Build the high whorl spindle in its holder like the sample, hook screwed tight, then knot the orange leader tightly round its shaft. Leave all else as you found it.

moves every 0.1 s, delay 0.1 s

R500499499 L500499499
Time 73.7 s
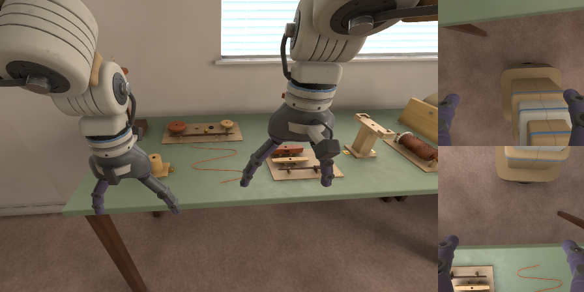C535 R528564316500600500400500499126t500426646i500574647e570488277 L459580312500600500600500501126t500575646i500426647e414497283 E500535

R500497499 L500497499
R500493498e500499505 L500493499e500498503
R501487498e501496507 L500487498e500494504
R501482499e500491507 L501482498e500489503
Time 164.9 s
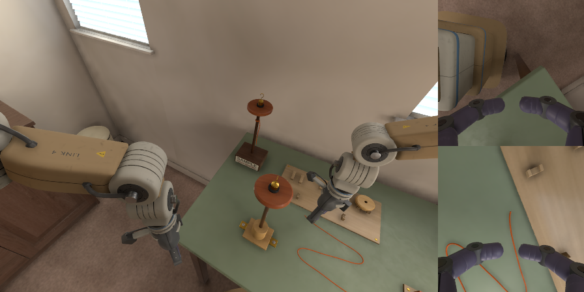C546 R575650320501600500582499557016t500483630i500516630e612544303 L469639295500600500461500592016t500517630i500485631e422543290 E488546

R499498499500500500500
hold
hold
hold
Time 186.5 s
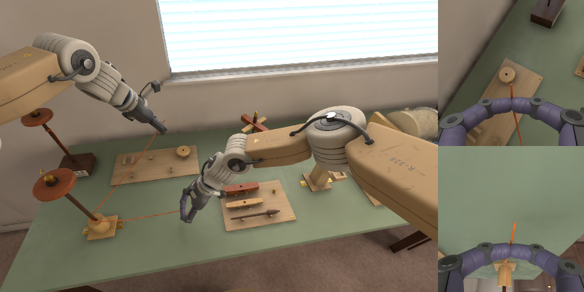C546 R464654324442580489518499402000t500494630i500505631e548565312 L456601373530585544567515427000t500507630i500495631e421537289 E488546

R467519499500501509500 L524493508506503497500
R479510498501501506500 L514495504504502498500
R490504498 L507497500
L503499498501500500500
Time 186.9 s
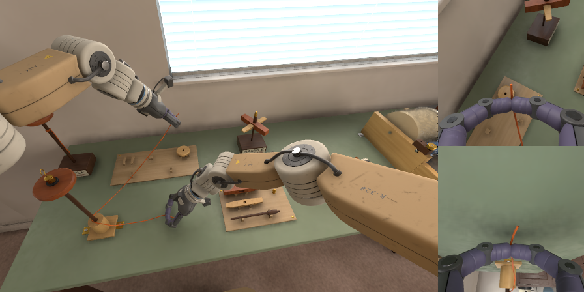C546 R454661324435575488518500402000t500494630i500505631e537574303 L463599377534581548565517426000t500507630i500495631e426537290 E488546

R500498499500501501500 L501499497501500500500
hold
hold
hold
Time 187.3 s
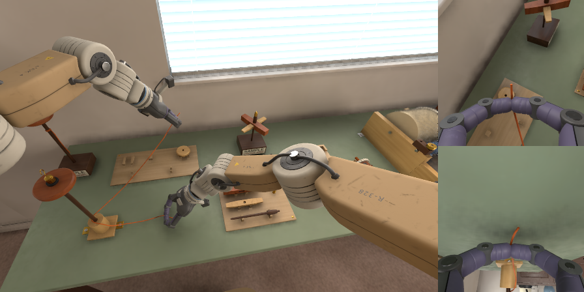C546 R453661324434574489517500401000t500494630i500505631e537574303 L464599377534581548565517426000t500507630i500495631e425538290 E488546

hold
R502498498 L500499496
R503498498 L499498495
hold
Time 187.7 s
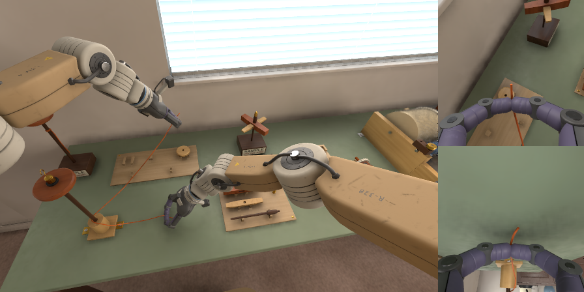C546 R454661324434574489517500401000t500494630i500505631e538574303 L463599376534581549565518426000t500507630i500495631e424538289 E488546

hold
hold
hold
L501499497
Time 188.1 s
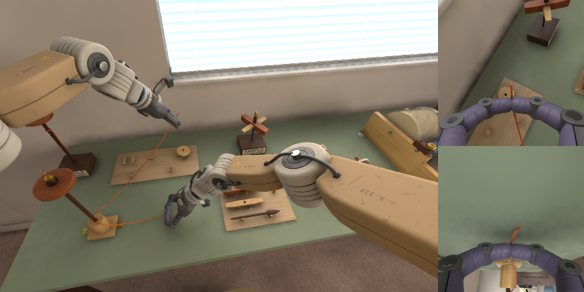C546 R454661324434574489517500401000t500494630i500505631e538574304 L463599376534581548565518426000t500507630i500495631e424538289 E488546

L501499496
L498500492499502502500
L493501486498505504500
L487502476496511507500
L481504466493517511500
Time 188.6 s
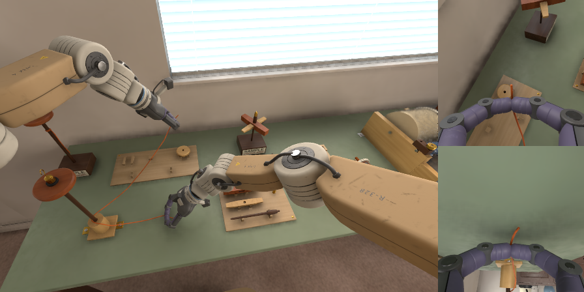C546 R454661324434574489517500401000t500494630i500505631e538574304 L461600373533583545560519422000t500507630i500495631e420537289 E488546

L477505460492520514500
L477505457491521515500e490485498
L476506455490522515500
L476505456490522515500
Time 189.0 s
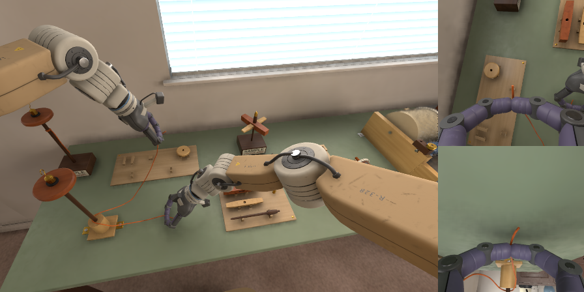C546 R454661324434574489517500401000t500494630i500505631e538574304 L452603356526593526531518407000t500507630i500495631e413531287 E488546

L476506456490522515500e495485497
L477506456491522515500e497480496
L480508458491525515500
L486510463492528513500t500487490
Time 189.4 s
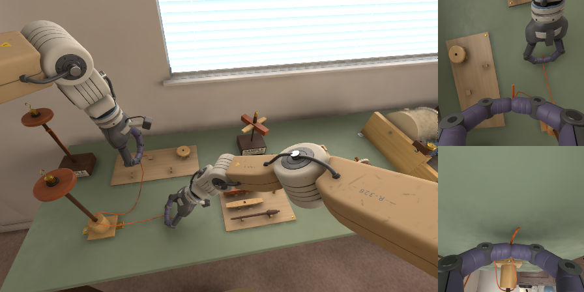C546 R454661324434574489517500401000t500494630i500505631e538574304 L441606338510599508495509400000t500507630i500495631e410524285 E488546

L498513471495535510500
L510517479497543506500
L518520482498549503500
L520521482499551502500
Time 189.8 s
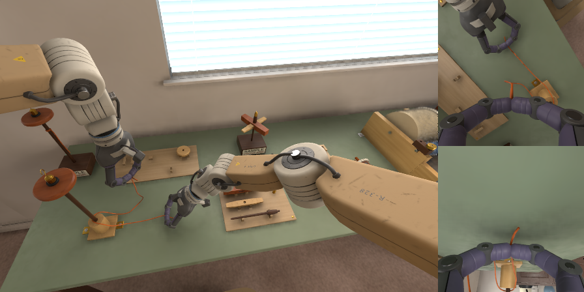C546 R454661324434574489517500401000t500494630i500505631e538574304 L441613327499600500442499418000t500507630i500495631e413524286 E488546

L518522479499552501500
L514522478498551501500e508501502
L509523475498552502500
L505522473499552502500
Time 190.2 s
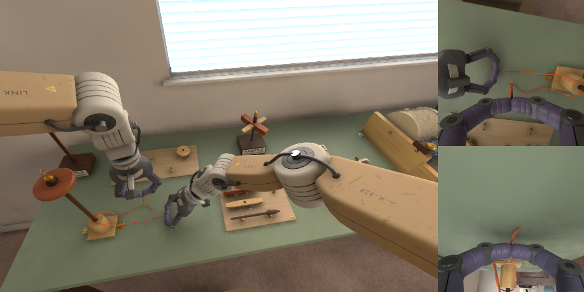C546 R454661324434574489517500401000t500494630i500505631e538574304 L448624318496600499402496483000t500507630i500495631e416525287 E488546

L501523472499552501500
L496524473498550501500
L492525474498550502500e494513501
L489524476498551502500e485523500
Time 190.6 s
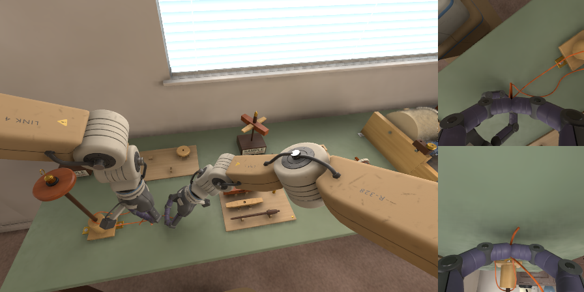C546 R454661324434574489517500401000t500494630i500505631e538574304 L447634307494600501417495555000t500507630i500495631e415529288 E488546

Re498501498 L485523480498552502500e478530497
L481522484498553502500e477530495
L480520491498552502500e480523494
L479519497497553503500e481520493
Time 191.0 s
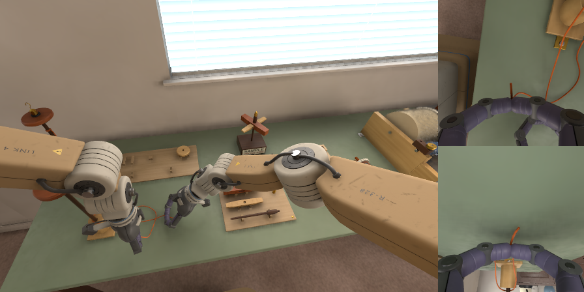C546 R454661324434574489517500401000t500494630i500505631e538574304 L442644300493600503469495595000t500507630i500495631e408538287 E488546

L481518504497553503500e485522493
L483518508496554503500e492520495
L488516511495552503500e498516497
L492515513495551503500e505514500
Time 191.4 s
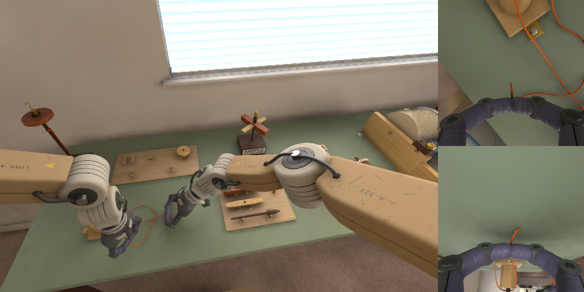C546 R454661324434574489517500401000t500494630i500505631e538574304 L432654302491600503554502584000t500507630i500495631e402549284 E488546

L497514513495549503500e510513502
L501512511495548503500e512513502
L504510508495547502500e511513501
L504509506495545502500e511510501
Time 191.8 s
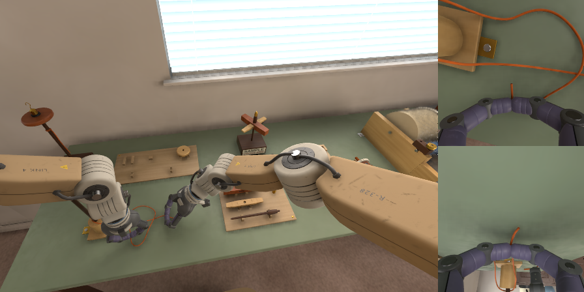C546 R454661324434574489517500401000t500494630i500505631e538574303 L431660308489599502596510526000t500507630i500495631e406554284 E488546

L503507504497536502500e509507501
L503504501498525501500e505507500
L502501500499514501500e502506499
hold
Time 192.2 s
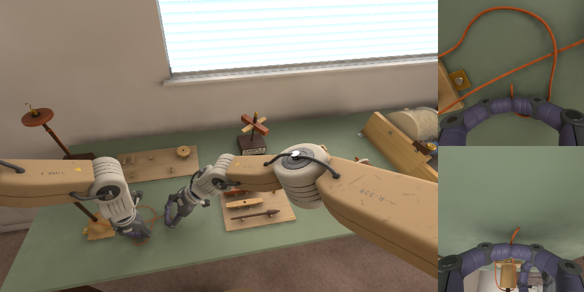C546 R454661324434574489517500401000t500494630i500505631e538574304 L432663309488599502597512480000t500507630i500495631e409557284 E488546

hold
hold
L500498499
L500498500500500500500
L500498501
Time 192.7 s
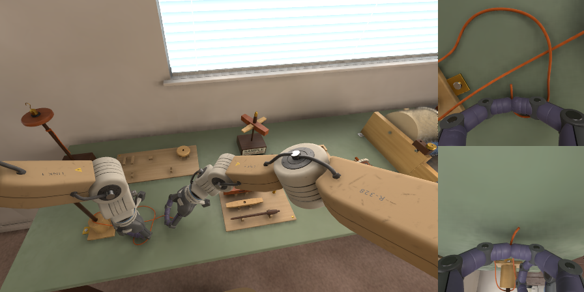C546 R454661324434574489517500401000t500494630i500505631e538574304 L432663309488599502597512478000t500507630i500495631e409557284 E488546

L501498501
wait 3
Lt500489492i500517487
Lt500497496i500506494
Lt500505499i500494499
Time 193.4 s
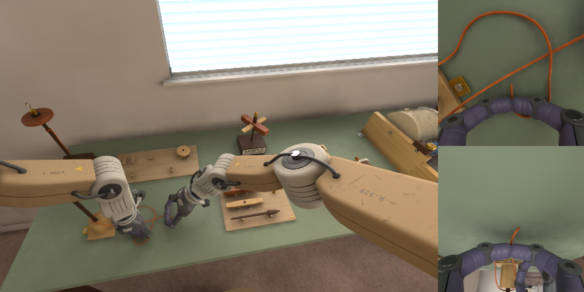C546 R454661324434574489517500401000t500494630i500505631e538574304 L432663310488599502597512478000t500507630i500495631e409557284 E488546

Lt500508500i500491500
Lt500509501i500489501
Lt500504501i500494501
hold
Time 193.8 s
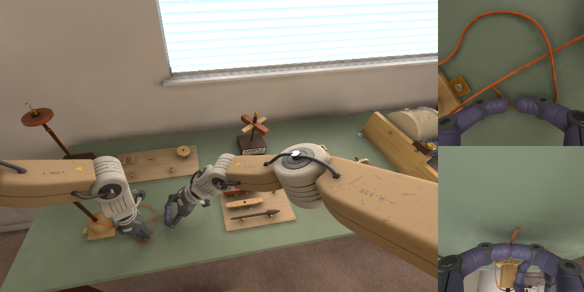C546 R454661324434574489517500401000t500494630i500505631e538574304 L432663310488599502597512478010t500514630i500488630e409557284 E488546

hold
L500497499
L500494499
L501487497500498500500
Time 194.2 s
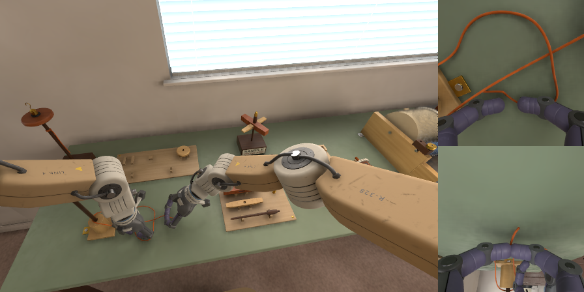C546 R454661324434574489517500401000t500494630i500505631e538574304 L432662310488599502597512478013t500515630i500485630e409556284 E488546

L502479495501495499500
L503472492501492499500
L504468490501490499500
R503498496500501500500 L504471491501490499500
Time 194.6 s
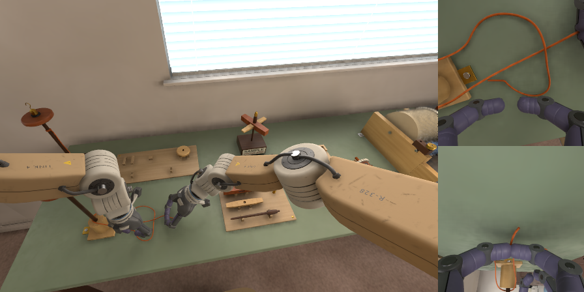C546 R454661324434574489517500401000t500494630i500505631e538574304 L433653308489599503598511487013t500515630i500485630e404550284 E488546

R504498493500503500500 L503480493501492499500
R506498487500507501500 L503488496
R507498480500510503500
R507498475500512503500
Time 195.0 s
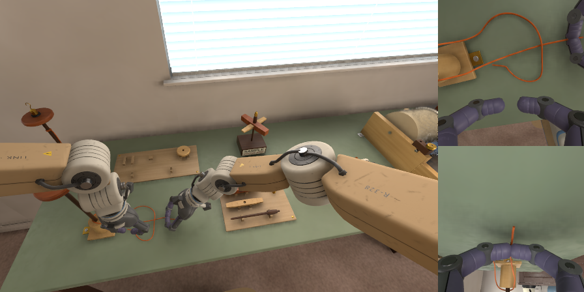C546 R455661320433574493510500401000t500494630i500505631e547576306 L434646306490599503599510496013t500515630i500485630e402547284 E488546

R504498472500514502500e520510500
R501498472500515501500 L500498498
R498499472500515501500
R496499472500515500500
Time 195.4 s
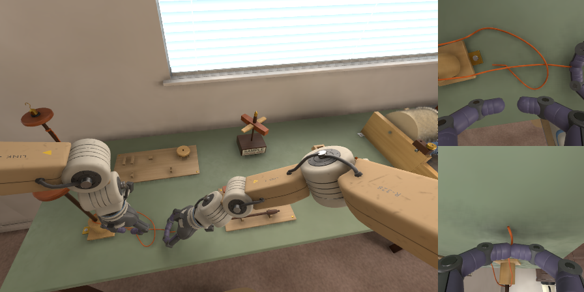C546 R456660309431572508489500401000t500494630i500505631e553581305 L434646305490599503599510496013t500515630i500485630e401547284 E488546

R495499473500515500500
R493499473500515500500
R492499474500514500500 L501499499
R494498479500512500500
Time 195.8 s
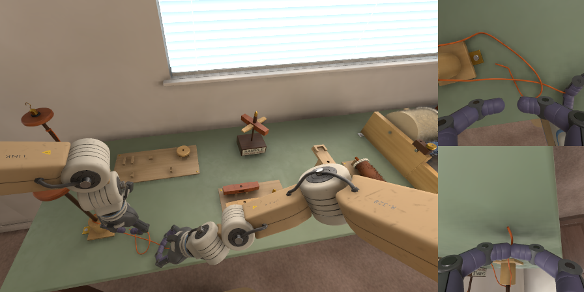C546 R454660298435572522467500405000t500494630i500505631e550588298 L434646306490599503599510496013t500515630i500485630e401547284 E488546

R496498485500508500500
R498499492501504500500
R500499497
hold
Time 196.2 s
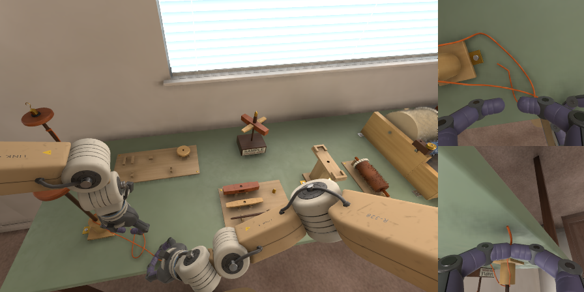C546 R452660293437572529458500409000t500494630i500505631e548590295 L434646306490599503599510496013t500515630i500485630e402547284 E488546

hold
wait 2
R501499500 L501499499500499500500
R500500501
L502499499
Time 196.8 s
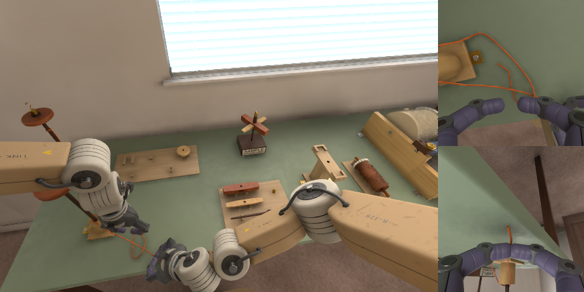C546 R452660293437572529458501409000t500494630i500505631e548590295 L434646306490599503599510496013t500515630i500485630e402547284 E488546

hold
hold
L500499500500499500500t500499500i500501500
L498502503500495498500
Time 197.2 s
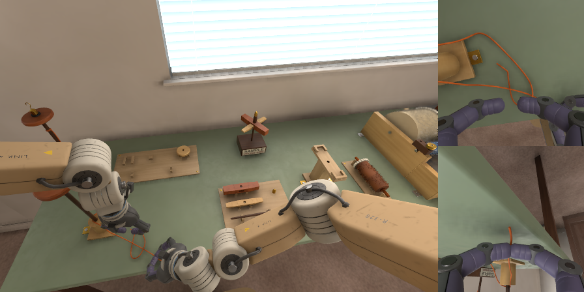C546 R452660293437572529458501409000t500494630i500505631e547590295 L434646306490599503599510497013t500515630i500485630e402547284 E488546

L495507506500490496500
L493517509499485494500
L493525510499484493500
L496528506500490495500
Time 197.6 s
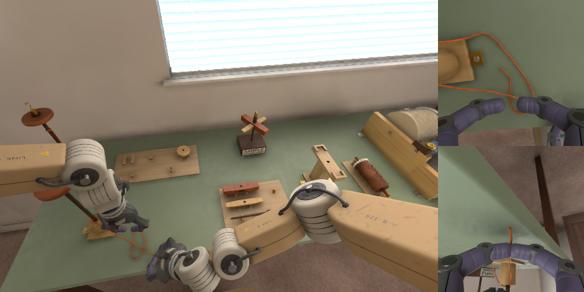C546 R452660293437572529458500409000t500494630i500505631e547590295 L432652309497600500599503514011t500514630i500486630e399553282 E488546

L499526501501496498500
L501520499
L501513499
L501507499500500500500
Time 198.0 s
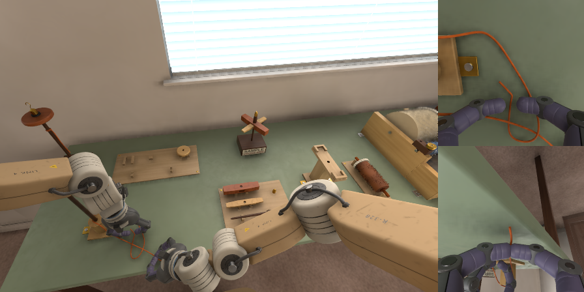C546 R452660293437572529458501409000t500494630i500505631e548590295 L431663310500600500598500520011t500514630i500486630e401559281 E488546

L501503500
hold
hold
Lt500496500i500505500
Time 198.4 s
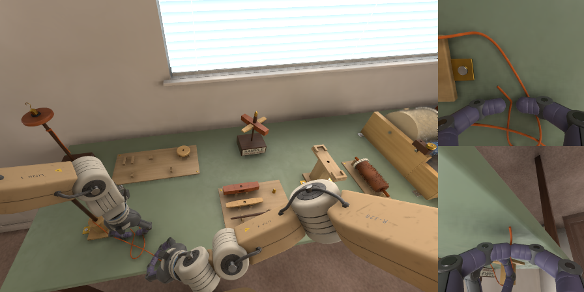C546 R452660293437572529458501409000t500494630i500505631e547590295 L431664310500600500598500520011t500514630i500486630e401560281 E488546

hold
Lt500496500
Lt500497500i500504500
Lt500497501i500504501
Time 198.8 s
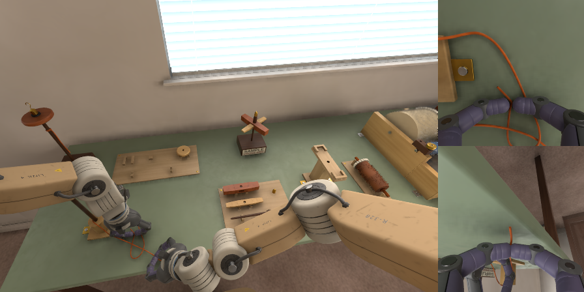C546 R452661293437572529458500409000t500494630i500505631e548590295 L431664310500600500598500520001t500509629i500491630e401560281 E488546

Lt500497501i500504501
Lt500496500i500505500
Lt500496500i500505500
Lt500496500i500505500
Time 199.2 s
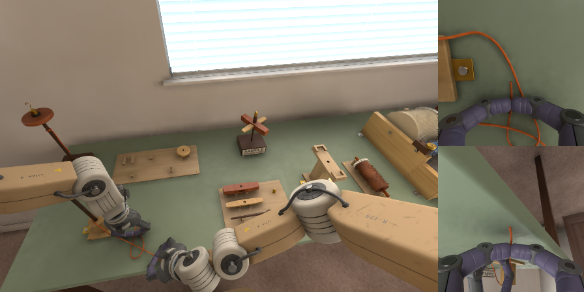C546 R452660293437572529458500409000t500494630i500505631e547590295 L431664310500600500598500520000t500507631i500494631e401560281 E488546

Lt500498498i500504497
Lt500493495i500513492
Lt500488491i500519486
Lt500486490i500521484
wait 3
L501496499
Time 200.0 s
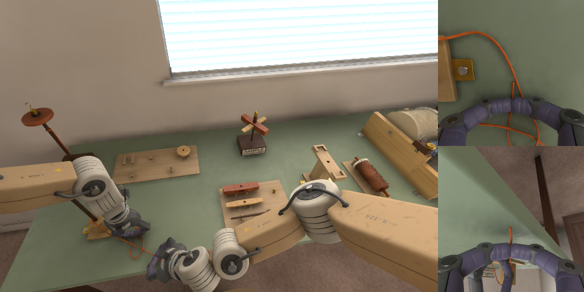C546 R452660293437572529458500409000t500494630i500505631e547590295 L431664310500600500598500520000t500506630i500495631e401560281 E488546

L501492498
L501484499
R501498499 L501477499500499501500
R503495500499499500500 L504473497500498502500
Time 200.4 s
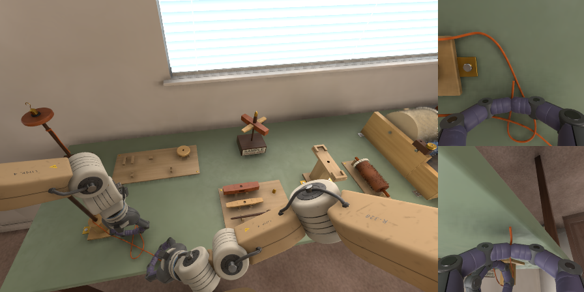C546 R452660293437572529458500409000t500494630i500505631e548590295 L431658310500600500598500520000t500506630i500495631e399556281 E488546

R504492502499498499500 L507471495501498503500
R503494502499498499500 L505481496
L502492498500499502500
hold
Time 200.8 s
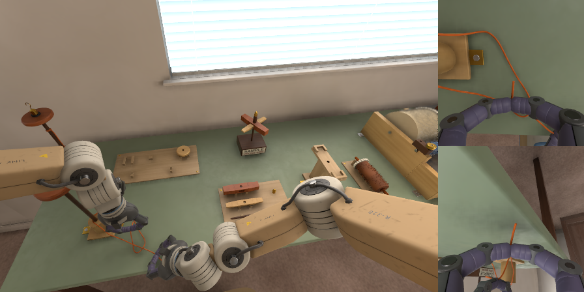C546 R453659294437573527460500408000t500494630i500505631e549589297 L433651309497600501597503523000t500506630i500495631e399552282 E488546

hold
R505492501499498499500 L505485495500498502500
R509485503497495497500 L509471489500495504500
R510482505497494496500 L507470480500491502500e498479502
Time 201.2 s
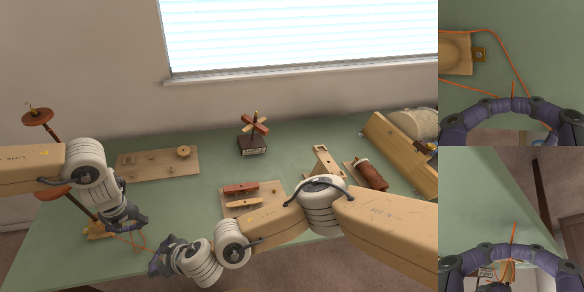C546 R455656295438575523463498407000t500494630i500505631e551588299 L435645307494600501596506526000t500506630i500495631e400548283 E488546

R510481506497494496500 L501475471500488499500e489479497
R509481506497493496500 L493480463499485497500e474483488
R509482506497493496500 L486484461499483495500
R509482507497493496500 L478486464499480496500
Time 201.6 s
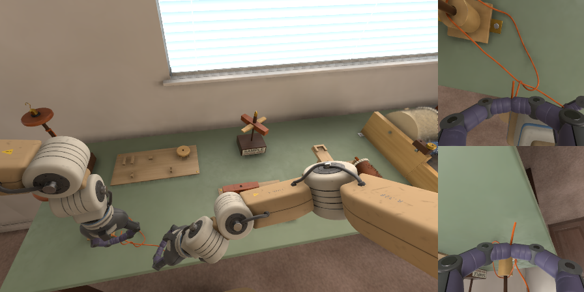C546 R458648297441579514472496404000t500494630i500505631e554582304 L432636293497600501589502546000t500506630i500495631e390541278 E488546

R509481508497493496500 L470486469499478497500
R509483508498493495500 L465488475499477498500
R509483509499493495500 L462488478499475500500
R508482509499493495500 L460488483499475501500
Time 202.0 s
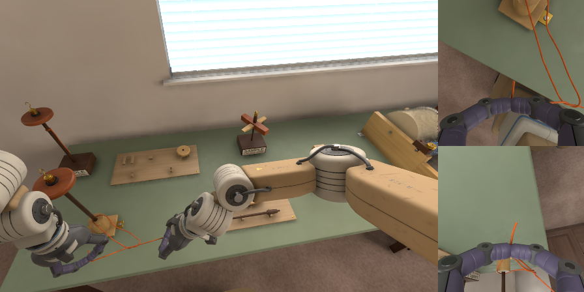C546 R462641301445583506482495402000t500494630i500505631e555575309 L418631282500600500568500573000t500506630i500495631e374539264 E488546

R508482509499493496500 L459488490499476501500
R508483509499493496500 L457488498500477500500
R508483510499493496500 L457488504500478500500e484492468
R508483510500493496500 L457489507499479501500e490487478
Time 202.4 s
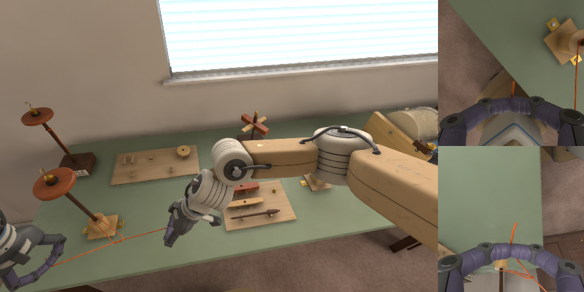C546 R466634305450586499492494400000t500494630i500505631e554567313 L399627281501600500538500592000t500506630i500495631e364536247 E488546

R508483510500493496500 L457489509500480501500e493489482
R507483510501494496500 L458489511500481501500e495494486
R505482510502495497500 L458490513500482501500e497496492
R504483510502495497500 L458491516500483501500
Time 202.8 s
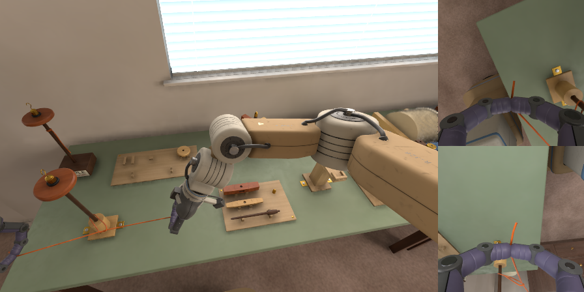C546 R468627310455589496501496400000t500494630i500505631e553560316 L380623285501600499510501599000t500506630i500495631e361532240 E488546

R504482511502495497500 L459491517500485501500
R505484511502495497500 L461492517500487501500
R505484510502495498500 L464491517501488501500
R505485509502496498500 L471490515501490502500
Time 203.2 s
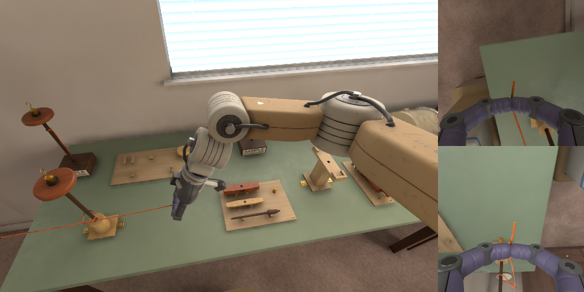C546 R470621315458591496508499400000t500494630i500505631e552553317 L362620293501600499489501599000t500506630i500495631e363532243 E488546

R505485509501497498500 L478489512500493502500
R506487507501497498500 L486489508
R506488507500497498500 L491488507
R507488507500498498500 L494488506
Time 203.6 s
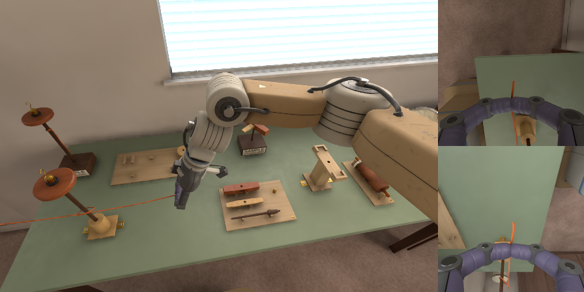C546 R472616318461592495513500401000t500494630i500505631e552548318 L354616297500600499483501599000t500506630i500495631e365530248 E488546

R507488506500498498500 L494488505e507493512
R507489506501498499500e499485501 L494489505e508491512
R506489506501498499500e499483501 L494488506e508491512
R506489506500498499500e498485501 L495488505
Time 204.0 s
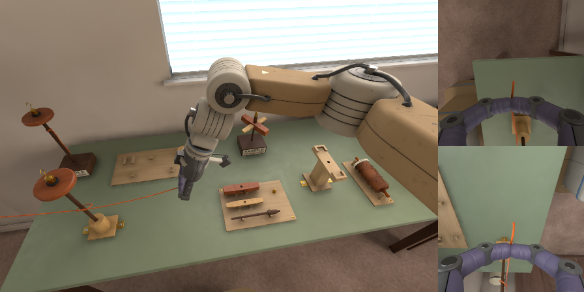C546 R474612322464593494516500401000t500494630i500505631e552542318 L351612300500600499483501599000t500506630i500495631e367527251 E488546

R505490505500499499500e497487501 L496489504
R505491504500500499500e498487501 L497490503
R504491503500500499500 L497491502
R504491503 L498491502
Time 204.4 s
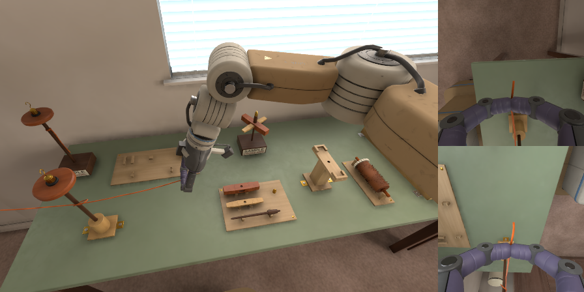C546 R476607324465594494517500401000t500494630i500505631e552536318 L349607302500600499483501599000t500506630i500495631e369525254 E488546

R504492502500500499500e498489500 L498492502
R504494501 L499494501
R502496500 L500495500
R502497500
